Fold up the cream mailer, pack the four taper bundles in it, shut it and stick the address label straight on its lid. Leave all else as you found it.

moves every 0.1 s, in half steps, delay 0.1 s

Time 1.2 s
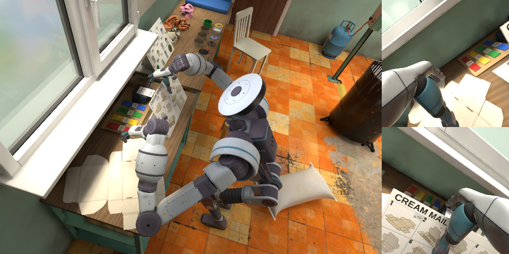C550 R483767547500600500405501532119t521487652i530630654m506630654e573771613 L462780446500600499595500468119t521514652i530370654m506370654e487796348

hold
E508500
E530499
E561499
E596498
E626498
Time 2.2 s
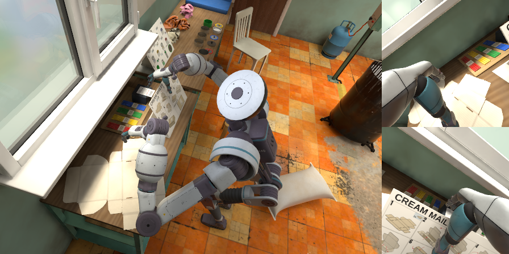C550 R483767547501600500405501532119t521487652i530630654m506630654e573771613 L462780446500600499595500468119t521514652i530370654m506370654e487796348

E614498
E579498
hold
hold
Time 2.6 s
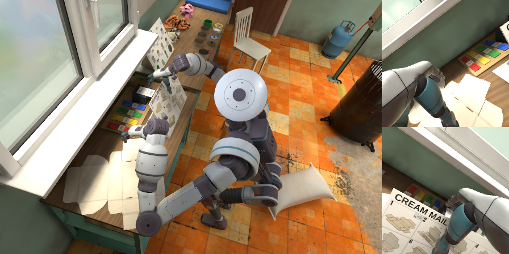C550 R483767547501600500405501532119t521487652i530630654m506630654e573771613 L462780446500600499595500468119t521514652i530370654m506370654e487796348

hold
hold
hold
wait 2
R508470498e505462509 L508474498e487466494
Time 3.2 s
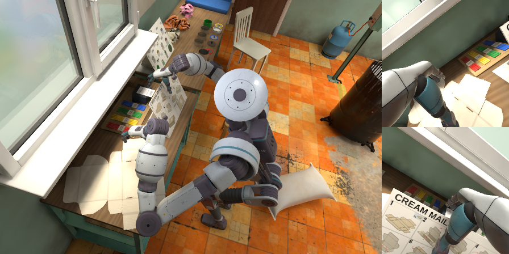C550 R483767547501600500405501532119t521487652i530630654m506630654e573771613 L462780446500600499595500468119t521514652i530370654m506370654e487796348

R514442496e509424516 L514446496e476432486
R519420496e513404518 L519428493e472410484
R520430495e514414513 L520436495e478418485
R512454497e511444507 L511458496e488448491
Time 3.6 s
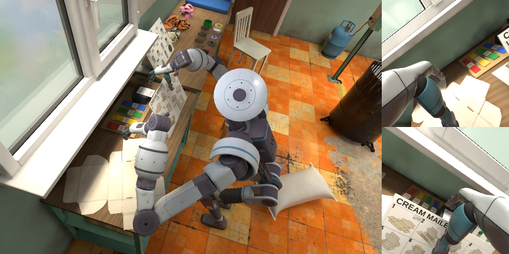C550 R486756546501600500405500532119t521487652i530630654m506630654e575754616 L465769446499600499595501468119t521514652i530370654m506370654e482781345

Le497480495
L498500501
hold
hold
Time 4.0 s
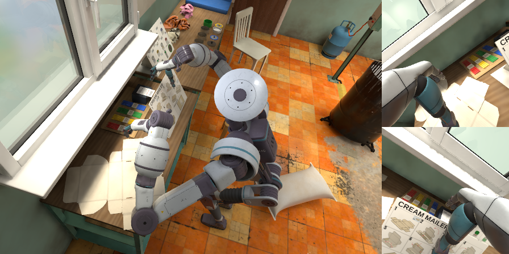C550 R487752546501600500405501532119t521487652i530630654m506630654e576752616 L465766445500600499595500468119t521514652i530370654m506370654e482779345

hold
B498501500
B493505501
B485510503
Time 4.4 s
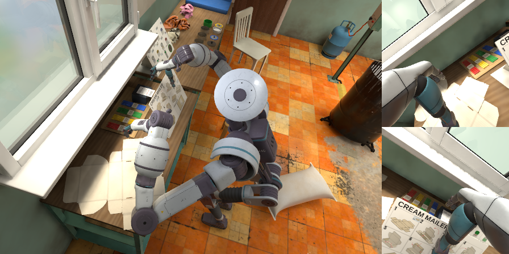C550 R487752546501600500405501532119t521487652i530630654m506630654e577752615 L466766445500600499595500468119t521514652i530370654m506370654e482779344

B476516505
B468522506
B461526507
B456530508
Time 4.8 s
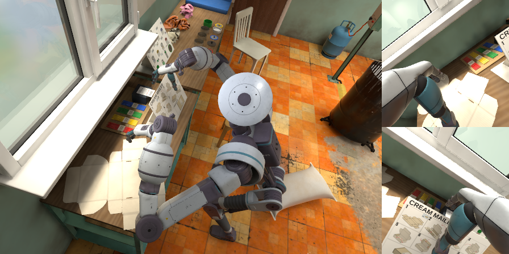C550 R493752534501600500405501531119t521487652i530630654m506630654e583752603 L473766433500600499595500469119t521514652i530370654m506370654e493779330

B451533509
B447536510
B444537510
B443538511
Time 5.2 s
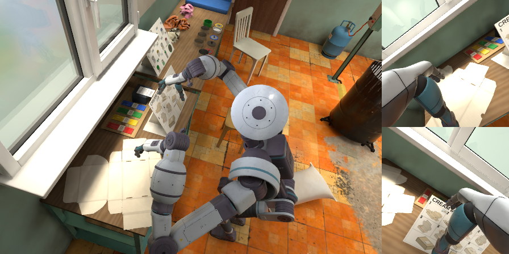C550 R505752511501600500404501528119t521487652i530630654m506630654e594752582 L488766410500600499596500472119t521514652i530370654m506370654e511779306

B443538511
B444538510
B447536509
B451533509
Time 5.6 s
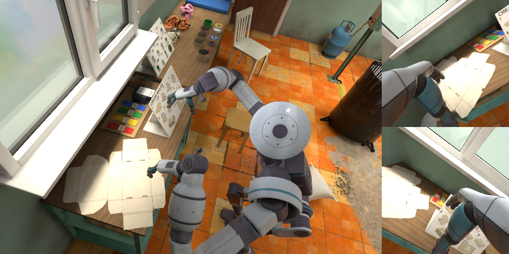C550 R521752485501600500403501526119t521487652i530630654m506630654e607752559 L507766384500600499597500475119t521514652i530370654m506370654e532779281

B456530509
B462526507
B468521506
B476516505
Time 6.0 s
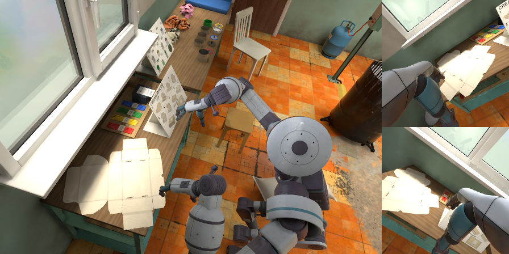C550 R533752466500600500403500524119t521487652i530630654m506630654e616752543 L521766364499600500597500477119t521514652i530370654m506370654e548779264

R497502503 B484511503
B493505501
hold
hold
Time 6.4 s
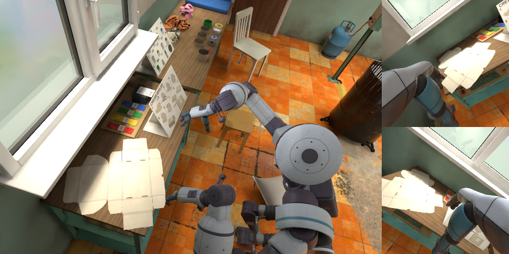C550 R537752459500600500403500523119t521487652i530630654m506630654e618752539 L526766358499600500597501477119t521514652i530370654m506370654e552779259

hold
hold
hold
hold
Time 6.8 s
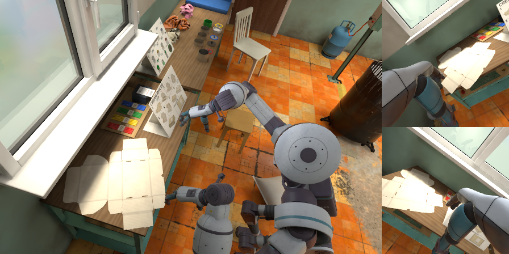C550 R536752460501600500403501523119t521487652i530630654m506630654e618752539 L525766358500600499597500477119t521514652i530370654m506370654e551779260

hold
hold
E490499
E469495
